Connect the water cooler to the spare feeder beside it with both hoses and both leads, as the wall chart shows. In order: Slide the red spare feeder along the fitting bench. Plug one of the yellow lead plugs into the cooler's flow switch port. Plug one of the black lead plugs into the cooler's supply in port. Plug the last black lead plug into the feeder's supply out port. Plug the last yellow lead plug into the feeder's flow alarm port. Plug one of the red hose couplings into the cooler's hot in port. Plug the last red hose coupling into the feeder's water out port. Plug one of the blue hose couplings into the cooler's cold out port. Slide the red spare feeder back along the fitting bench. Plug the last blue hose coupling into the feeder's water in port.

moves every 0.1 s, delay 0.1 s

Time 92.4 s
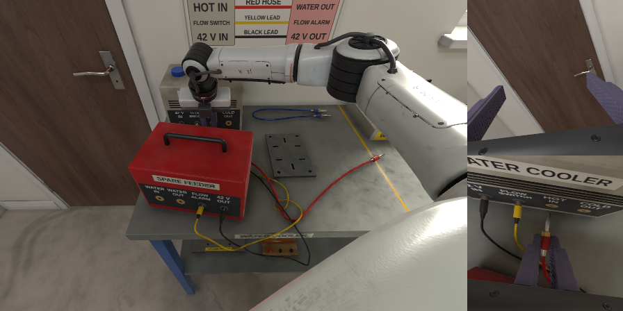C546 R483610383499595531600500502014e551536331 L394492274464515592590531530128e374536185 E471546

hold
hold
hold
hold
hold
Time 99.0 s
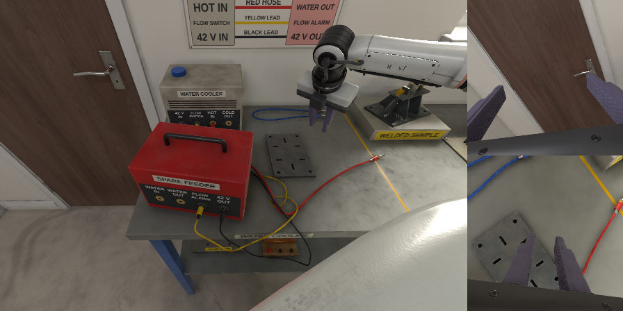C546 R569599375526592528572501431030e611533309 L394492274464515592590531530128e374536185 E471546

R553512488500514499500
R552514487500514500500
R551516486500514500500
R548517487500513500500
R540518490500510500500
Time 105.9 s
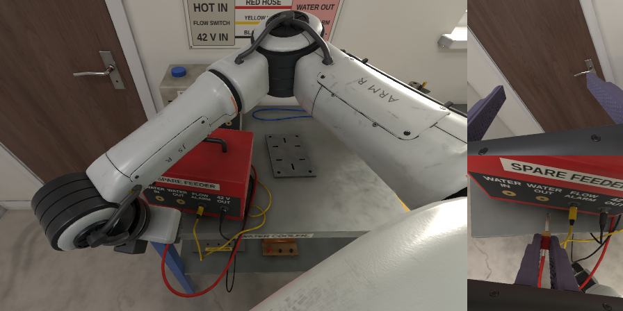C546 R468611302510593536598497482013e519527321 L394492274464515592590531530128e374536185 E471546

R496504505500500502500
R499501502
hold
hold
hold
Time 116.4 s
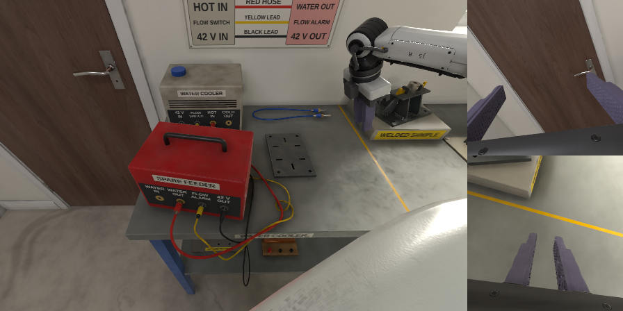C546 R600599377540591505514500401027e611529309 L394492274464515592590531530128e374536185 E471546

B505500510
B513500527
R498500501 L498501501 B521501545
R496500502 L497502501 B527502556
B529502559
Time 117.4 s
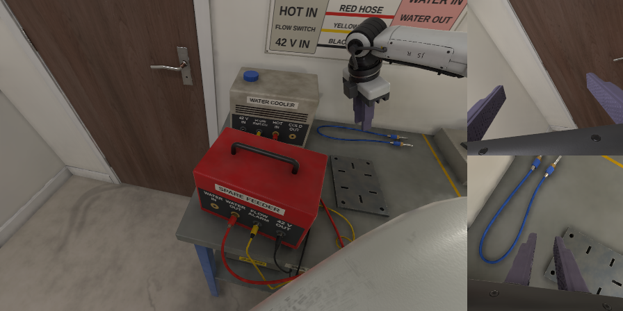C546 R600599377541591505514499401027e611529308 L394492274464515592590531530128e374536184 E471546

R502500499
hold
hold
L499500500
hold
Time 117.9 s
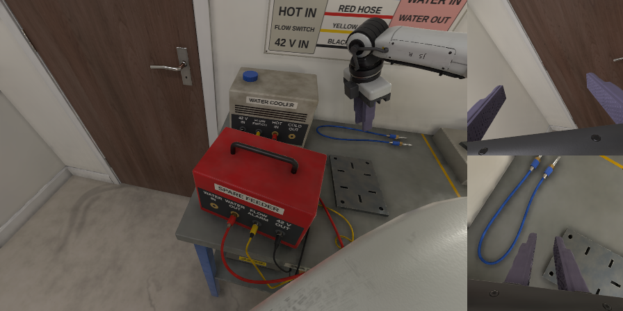C546 R600599377540591506514500401027e611529309 L394492274464515592590531530128e374536185 E471546

hold
hold
R499503504500501501500
R497508508500503502500
R495512513500505503500
R494516516500507504500
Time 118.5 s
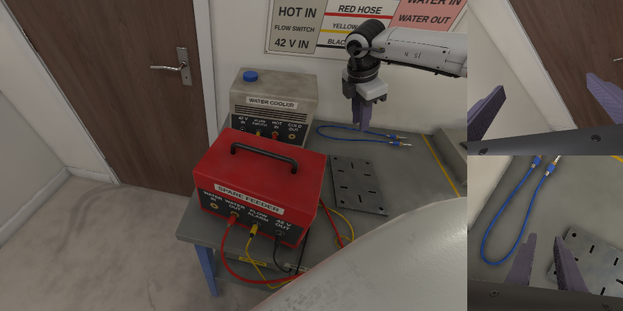C546 R599601380539592504511500401027e609529310 L394492274464515592590531530128e374536185 E471546

R492520521500508506500
R491523524500509506500
R492522521500508505500
R493519516501506504500
R496514510501504503500
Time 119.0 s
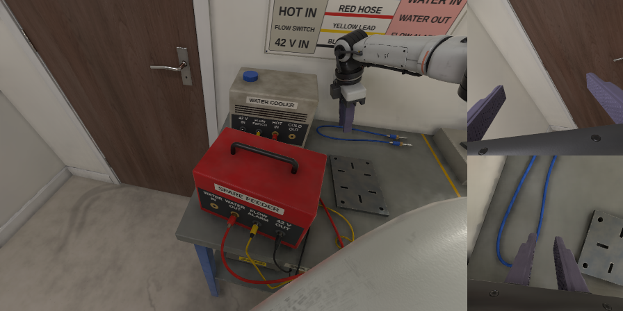C546 R595612390530595498496499400027e597531320 L394492274464515592590531530128e374536185 E471546

R499510506
R500505503
hold
R500500500
hold
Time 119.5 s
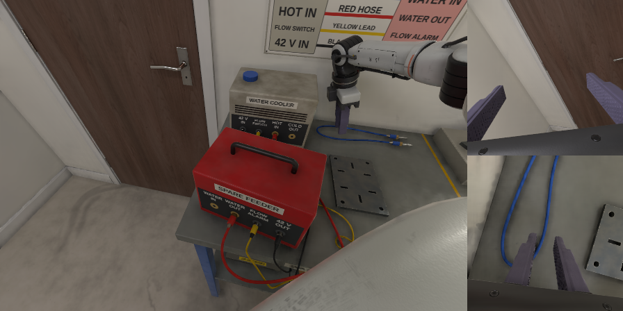C546 R595616393528596498493500400027e592534323 L394492274464515592590531530128e374536185 E471546

R500501500
R503504500
R506508500
R508513500
R509515500
R507515500
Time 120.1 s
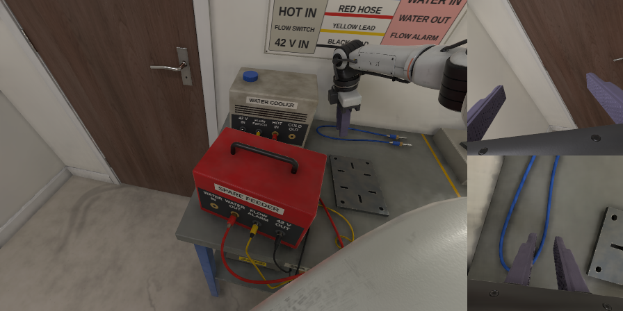C546 R597619393528596498493500400027e592535323 L394492274464515592590531530128e374536185 E471546

R506513500
R504511500
R502508500
R501505500
hold
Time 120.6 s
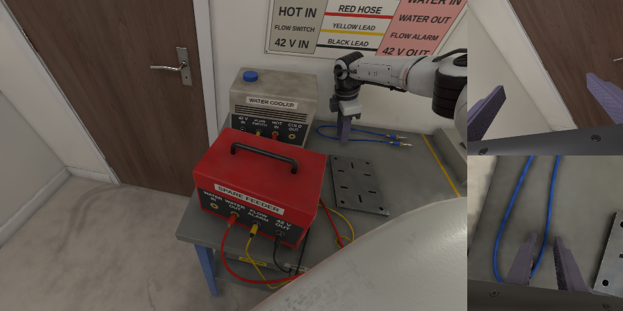C546 R600626393528596498493500400027e592539323 L394492274464515592590531530128e374536185 E471546

hold
R500500500501500501473
hold
R500500500500500500500
hold
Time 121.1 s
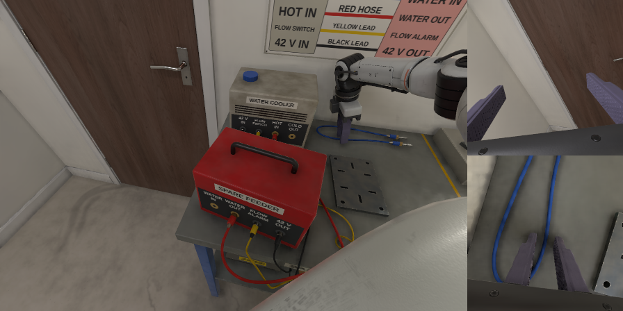C546 R600626393527596499493501400027e592539322 L394492274464515592590531530128e374536185 E471546

hold
hold
hold
hold
R501495497500498500500
R502489492500495500500
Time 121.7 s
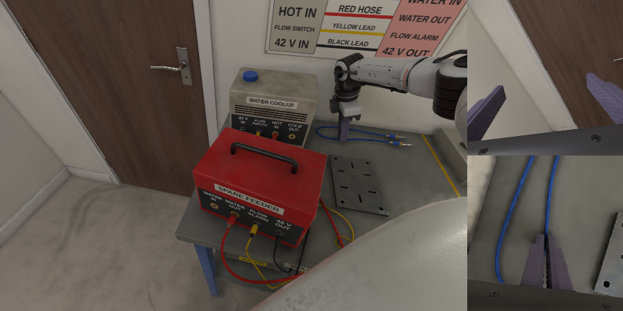C546 R600626393527596498493500400005e592539323 L394492274464515592590531530128e374536185 E471546

R505484484500491500500
R507482478500487500500
R511484470499482500500
R514489464499478499500
R516494461500477499500
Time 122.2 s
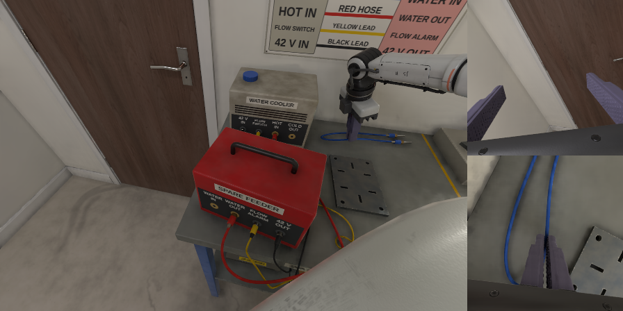C546 R603618383528596505514501401005e609534311 L394492274464515592590531530128e374536185 E471546

R518497461500477499500
R520499462499476500500
R521501462499476500500e526518445
R522502463500477499500e521520443
R522504464500477499500e515518444
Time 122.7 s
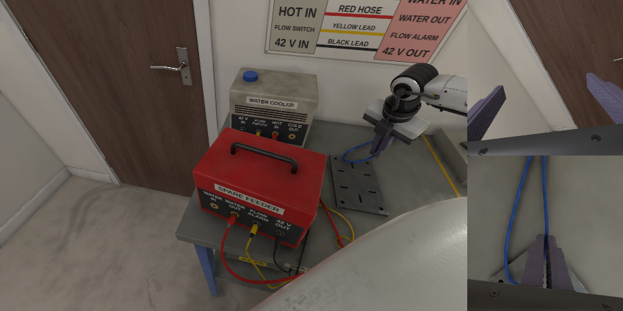C546 R614617362524595517556501417005e628541282 L394492274464515592590531530128e374536185 E471546

R524506465500477499500
R525508466500477500500
R526511467499477500500
R526512469499478500500e498505455
R524511473500480500500
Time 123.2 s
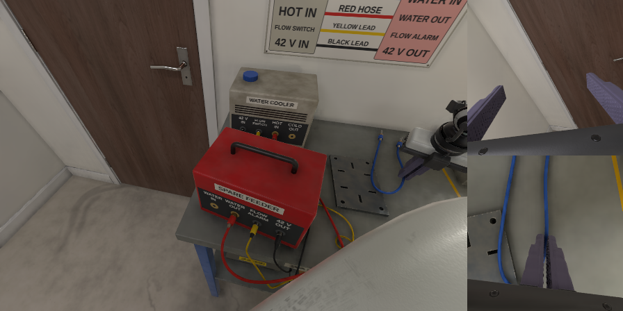C546 R627620343515595527586501449005e633547252 L394492274464515592590531530128e374536185 E471546

R521510476500483500500
R516508482500488499500
R511505488500492499500
R505503494500495500500
hold
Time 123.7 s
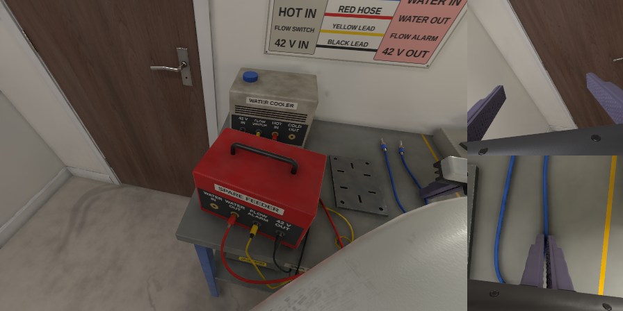C546 R637626332508595530597500474005e631547237 L394492274464515592590531530128e374536185 E471546

hold
R500500500500500500521
hold
hold
hold
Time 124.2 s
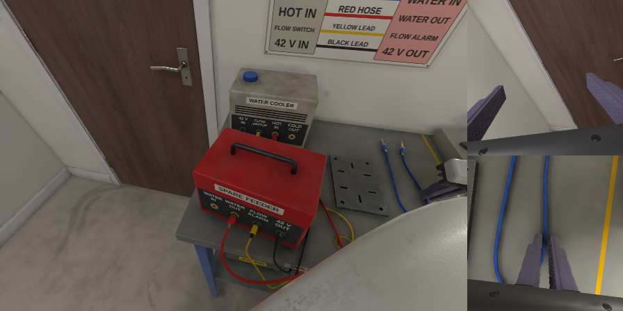C546 R637626331507595530597501476022e631547237 L394492274464515592590531530128e374536185 E471546

hold
hold
R500493498
R499485498e500497498
R497478504e501498503
R496475515499499500503e503498512
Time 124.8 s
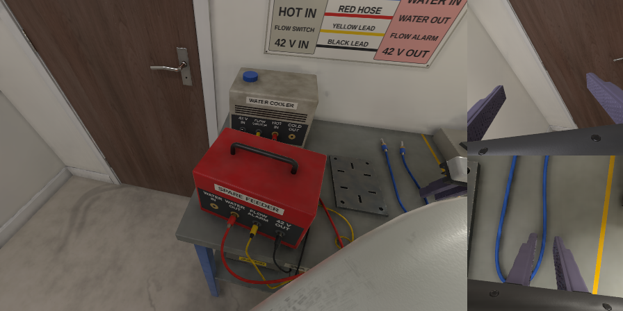C546 R637622331507595530597500476026e631546236 L394492274464515592590531530128e374536185 E471546

R496478531
R496483545500499500504
R495488551
R494491552500501499500e500497553
R494494552500503499500
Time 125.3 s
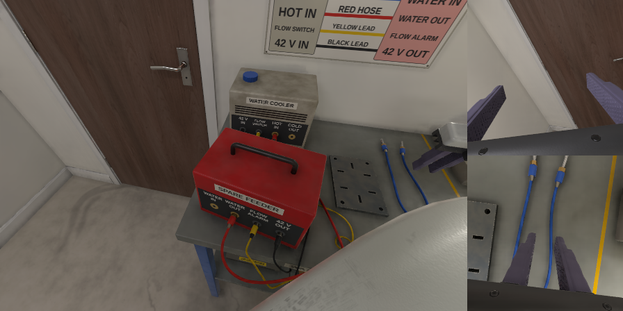C546 R634612349506595530597501478030e634544253 L394492274464515592590531530128e374536184 E471546

R494498550500504500500
R495505542501503500500
R496509533501502499500
R499512519
R500513509501501500500
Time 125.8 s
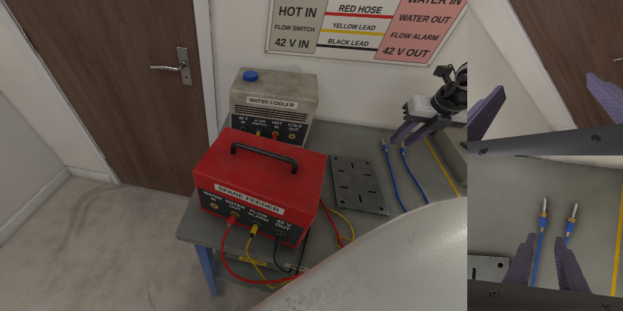C546 R631612373508595529596500473030e630540279 L394492274464515592590531530128e374536185 E471546

R501509503
hold
hold
hold
R501504502500499500500
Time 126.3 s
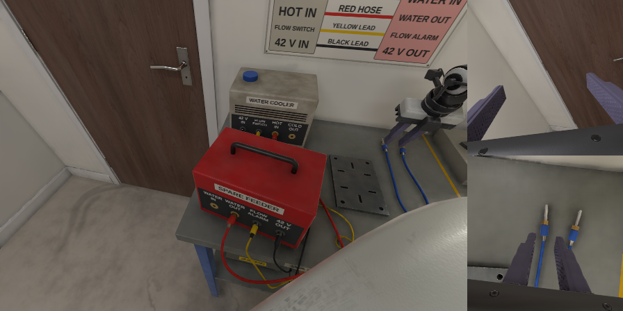C546 R631616376508595530596500472030e629539281 L394492274464515592590531530128e374536185 E471546

R502509505500498500500
R502513507500498500500
R501515508500498499500
R501515508500498500500
R501514506
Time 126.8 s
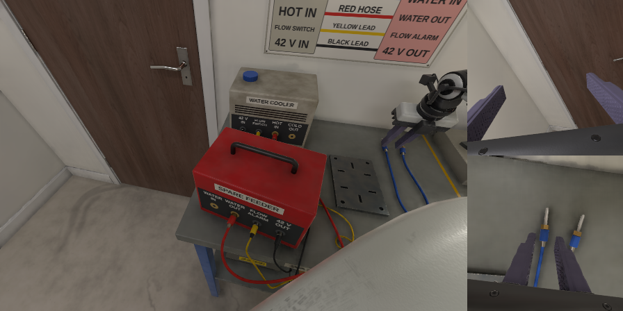C546 R632621378508595530597500475030e627539285 L394492274464515592590531530128e374536185 E471546

R502510504
R501507503
R500504501
R500503500
R500501500
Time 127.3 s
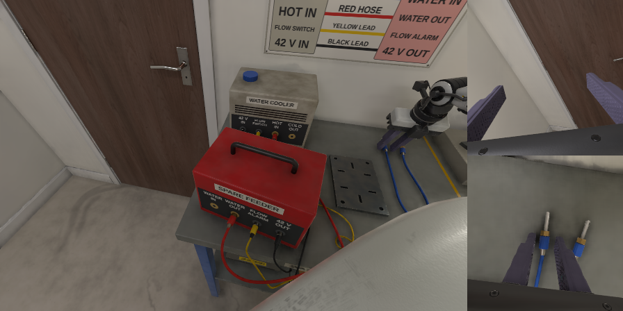C546 R633626380507595530597500476030e626538289 L394492274464515592590531530128e374536185 E471546

hold
R500500500500500499470
hold
hold
hold
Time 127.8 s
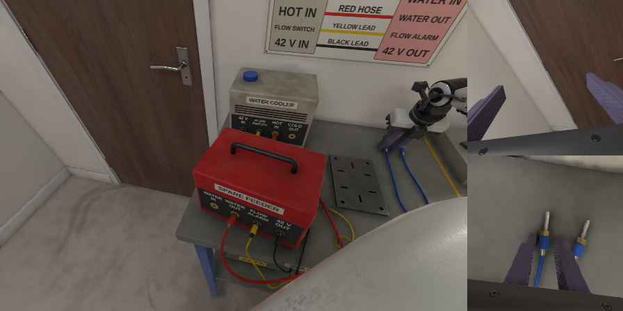C546 R633626380508595530597499476018e626538289 L394492274464515592590531530128e374536185 E471546

hold
hold
R499493500
R498486500
R493478499500498500500
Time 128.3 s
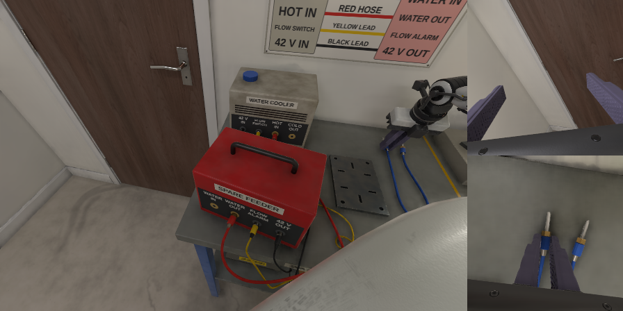C546 R632624380508595530597499476014e626538288 L394492274464515592590531530128e374536185 E471546

R485474498500497501500
R472475497500495501500
R462480495500493500500e502503494
R457483492500493500500e502504495
R457485490500493500500e501502498
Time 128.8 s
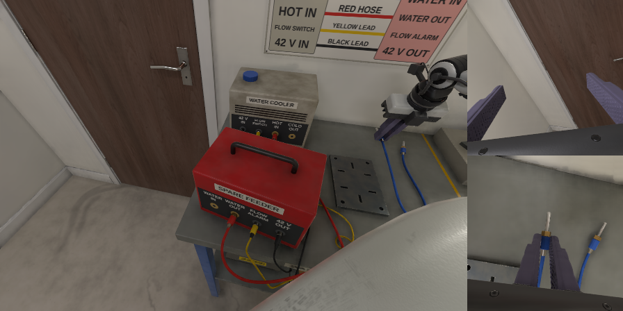C546 R619612379505595531599500484014e628539284 L394492274464515592590531530128e374536185 E471546

R457488488499493500500e501501497
R456490485499494501500
R457491483499495501500
R458493482499495501500
R457494483500496500500
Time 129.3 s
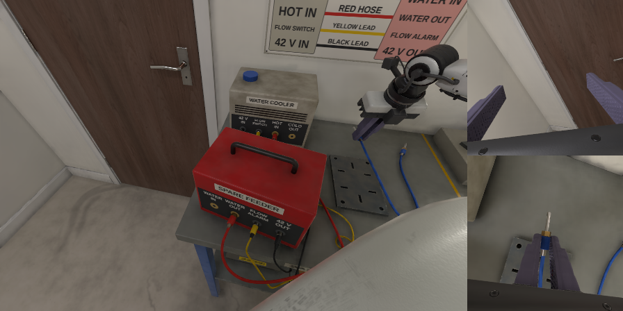C546 R595606371502595531600500495014e628540283 L394492274464515592590531530128e374536185 E471546

R457496483
R456497485499500501500
R456499487499502501500
R455501490499505501500
R455502493500508500500
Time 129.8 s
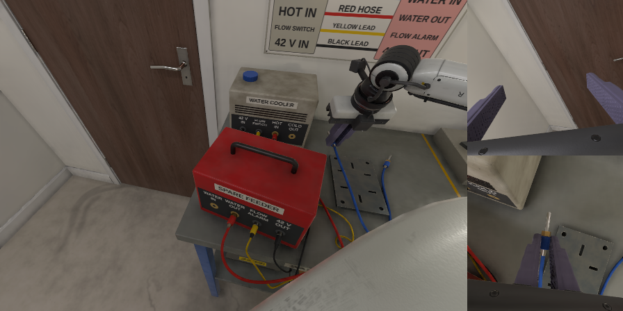C546 R571604363502595531600500495014e626538289 L394492274464515592590531530128e374536185 E471546

R455506499500509500500
R457509503500509501500e472492537
R464509507500508501500e472492532 Le500499500
R471509508500506501500e475493525
R481507507500504501500e482497517
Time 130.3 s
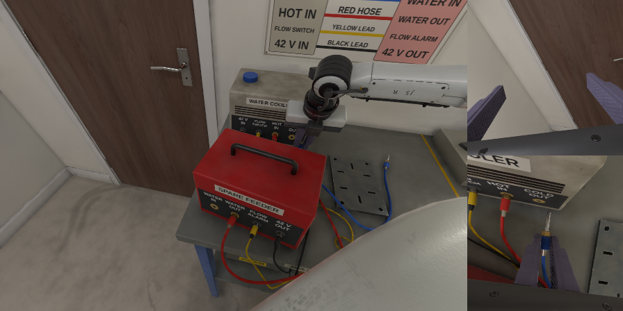C546 R549609364506595530598500480014e613535307 L394493274464515592590531530128e374537185 E471546

R488504505500503500500
hold
R498500501
R500500500
hold
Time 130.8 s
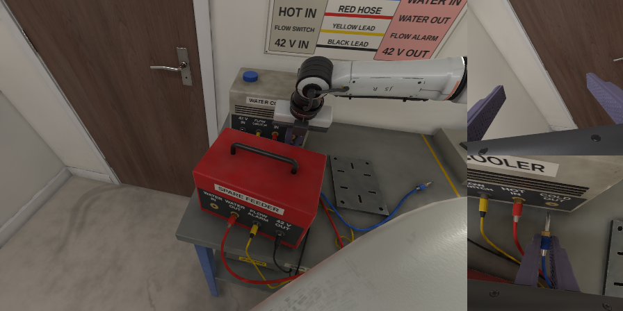C546 R545610365508595530597500477014e607533313 L394492274464515592590531530128e374537185 E471546

hold
hold
R503506503
R505511506
R504509508
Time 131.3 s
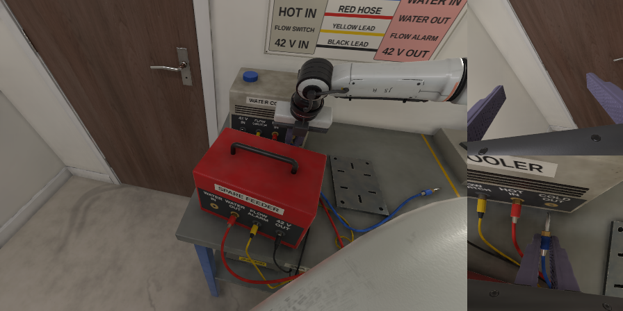C546 R546612366508595530597500477014e607533313 L394492274464515592590531530128e374537185 E471546

R502503509
R502500509
R502499508
R501500505
hold
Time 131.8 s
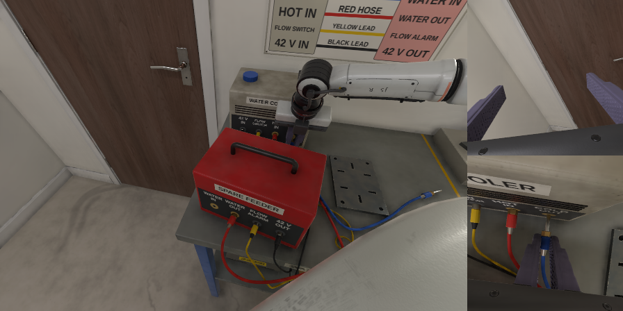C546 R547614370507595529597500477014e606534313 L394492274464515592590531530128e374537185 E471546

R500499500
hold
R500499500
R501499504
R502499508
R502499510
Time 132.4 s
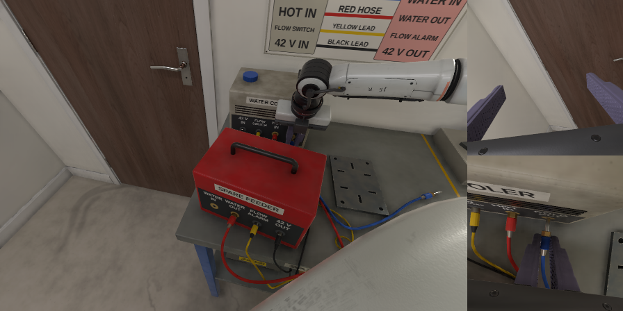C546 R547614372507595529597499477014e606534314 L394492274464515592590531530128e374537185 E471546

R503499512
R503499513
R503499514
R504500517
R505500520
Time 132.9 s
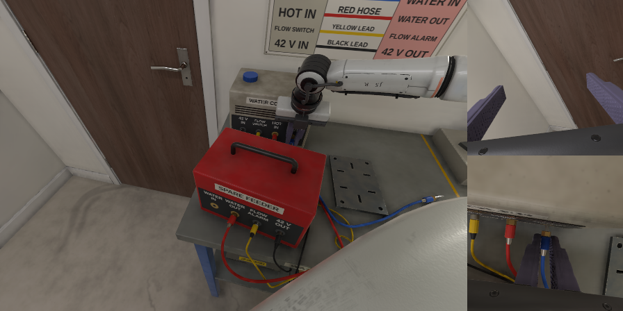C546 R548614375507596527597499477014e605534315 L394492274464515592590531530128e374537186 E471546

R504500515
hold
hold
hold
R501500504
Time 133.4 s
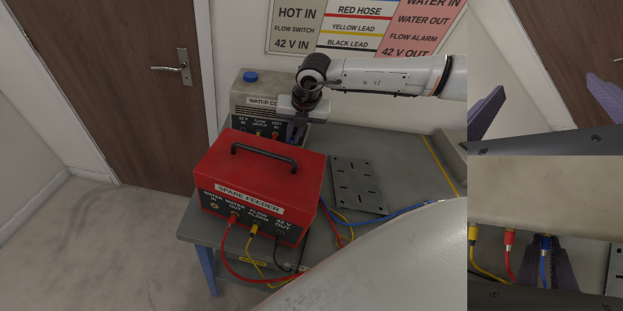C546 R548614377507596527597499477014e604534316 L394492274464515592590531530128e374537186 E471546

R500499498
R499499497
hold
hold
hold
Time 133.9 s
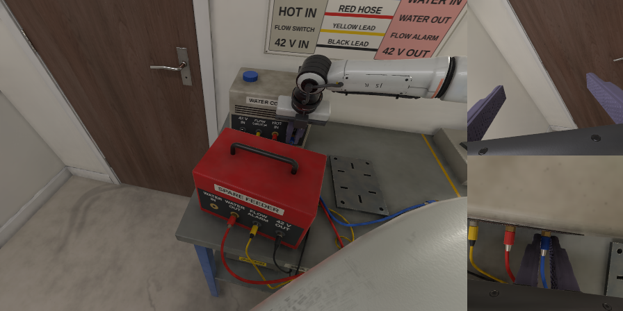C546 R548614376507595530597500477014e605534314 L394492274464515592590531530128e374537185 E471546

hold
R500499499500500500516
R500499500
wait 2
R500499500
hold
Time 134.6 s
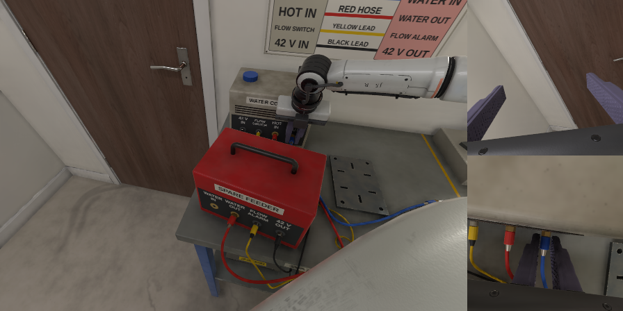C546 R548613376507595530597500477028e604534315 L394492274464515592590531530128e374537185 E471546

hold
hold
R500493498
R499484496
R498474494
R497466491501501499500
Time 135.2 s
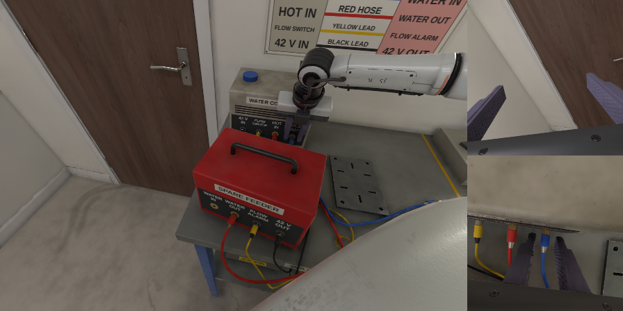C546 R548609375507595530597500477030e605533314 L394492274464515592590531530128e374537185 E471546

R493457490503501499500
R488451488504501498500e495484502
R486449486504502497500
R483449485505503496508
R479454481505503496500
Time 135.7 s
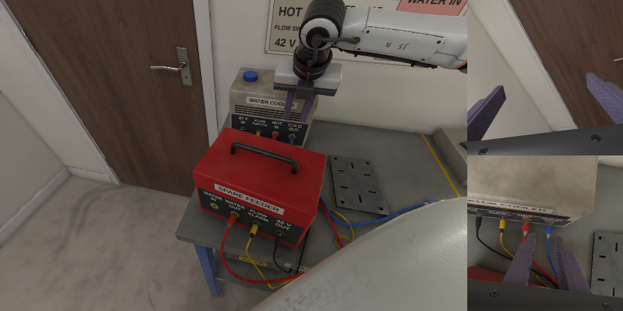C546 R543583369511593536597498474030e605527314 L394492274464515592590531530128e374536185 E471546

R474460476504503497523
R470469470502504498500
R466478465500504498521e467476513
R463485462499503499500e464467508
R462490460499503499516e462461503
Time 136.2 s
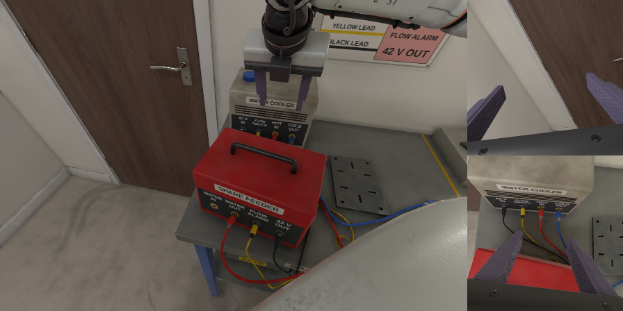C546 R527566353518590540595496468070e591516320 L394492274464515592590531530128e374537185 E471546

R462493459499503499500e459459498
R463494459499504500509e457467497
R464497458499504500500e456475497
R465501456498504500504e455474492
R467505455498504501500e456478490
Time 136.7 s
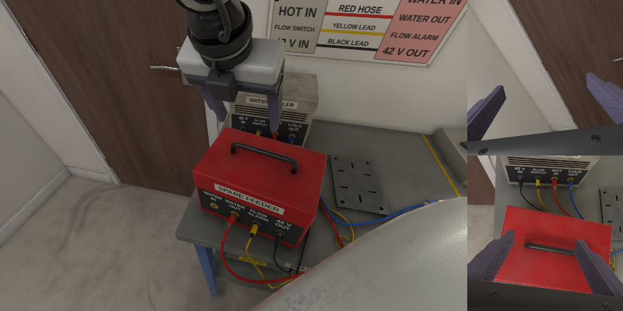C546 R507562330522590539592494462099e568497320 L394492274464515592590531530128e374536186 E471546

R469510454498505501500e456486492
R472517455498504502500
R475525459499504502500
R482537469499502502500
R489547481498500503500
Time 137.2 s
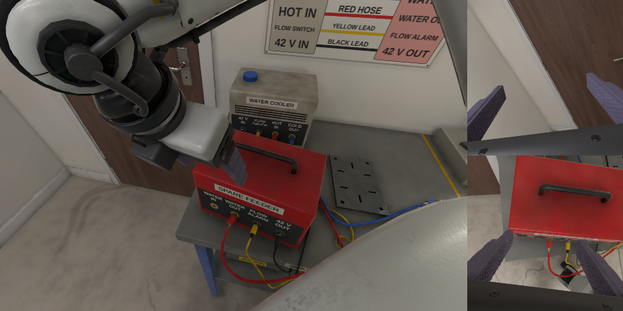C546 R492572307523590536589495454099e543490315 L394492274464515592590531530128e374536185 E471546

R497553495498498504500
R503555505499497504500
R504554509500497503500
R504551508500497502500
R503544506
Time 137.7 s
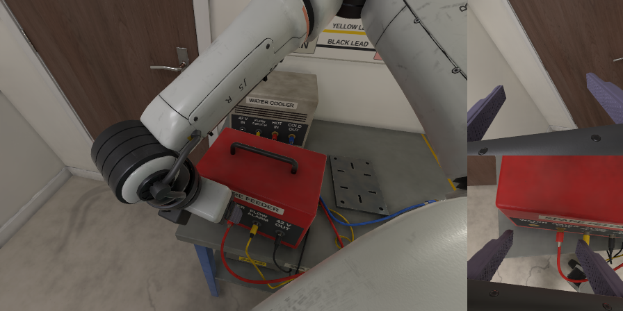C546 R491601307518592536590499457099e535502320 L394492274464515592590531530128e374537185 E471546

R503536505e494518506
R502525504500500501500e496512503
R501516502e497509502
R500508501e499505502
Re501501501
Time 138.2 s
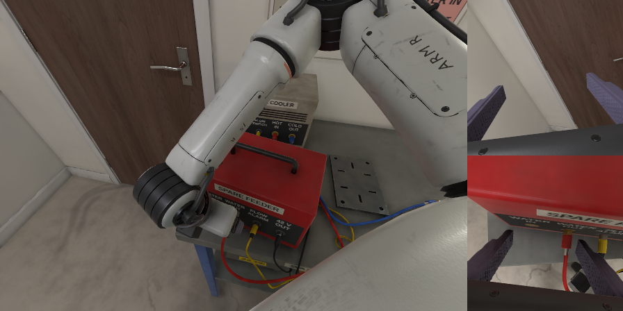C546 R492616309516592536591500458099e531512323 L394492274464515592590531530128e374537186 E471546

hold
hold
R503500502
R506500504499499500500
R506500506
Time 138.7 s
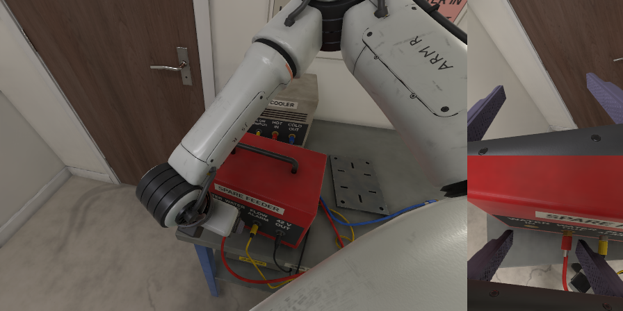C546 R493616310516592536591500458099e532512323 L394492274464515592590531530128e374536186 E471546

R504500507500500500500
R503500508
R504499509
R505499512
R506500516
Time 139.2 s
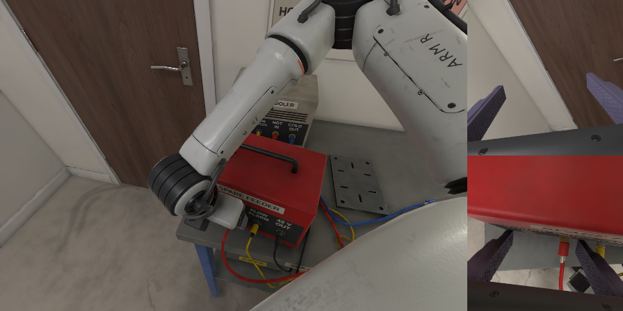C546 R495616311515593534591500459099e536512325 L394492274464515592590531530128e374536186 E471546

R508500520503502499500
R510500523504504498500
R513500527505505498500
R515501531506507497500
R516501534506507497500
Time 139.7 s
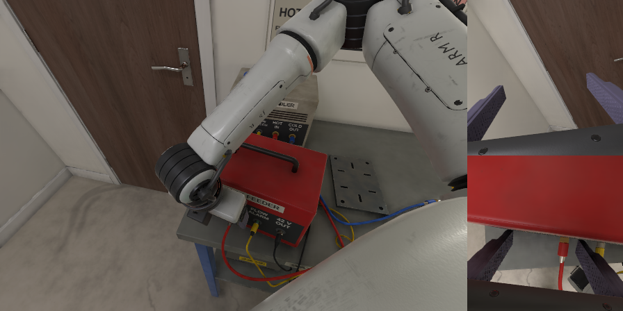C546 R495616313514595530591500458099e541512327 L394492274464515592590531530128e374537187 E471546

R517501536507508496500
R518501537508508496500
R519501538509507495500
R520501539509507495500
R521501539509507495500
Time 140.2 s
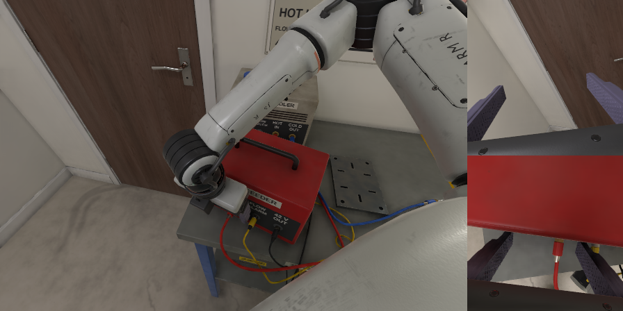C546 R497615317515595526587500451099e545513328 L394492274464515592590531530128e374537187 E471546

hold
R518502531
hold
hold
hold
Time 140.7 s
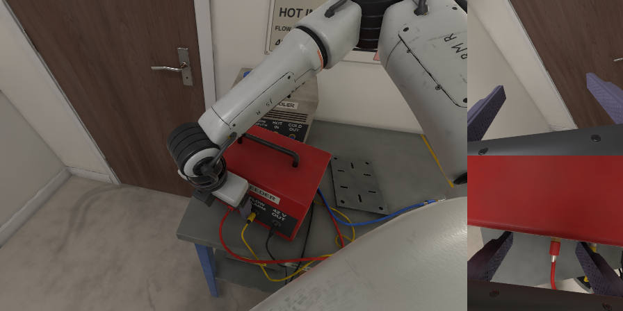C546 R498615320516595526584500446099e548513328 L394492274464515592590531530128e374536187 E471546

hold
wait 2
R515502527
R515502530
R516501533
R518501535
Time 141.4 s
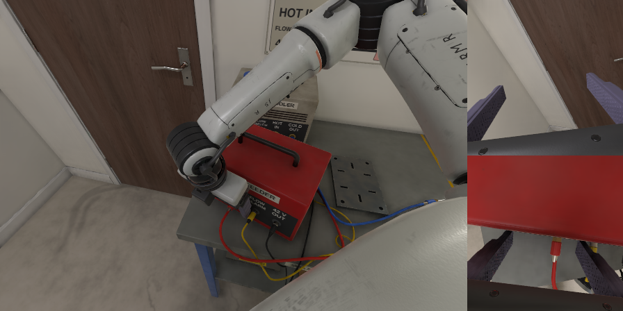C546 R498615321516595526584500446099e548513328 L394492274464515592590531530128e374536187 E471546

R519502537508498494500e505505502
R520502538e508507503
R502502503499500500500e500500500
hold
hold
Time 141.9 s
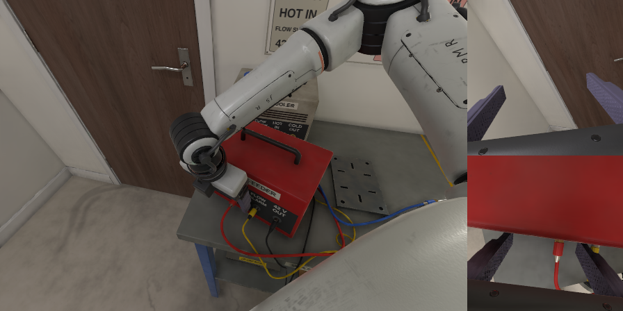C546 R498615323516596523582500443099e550515329 L394492274464515592590531530128e374537186 E471546

hold
R499499501 L498500498
L500500500
hold
R500500501501500500500
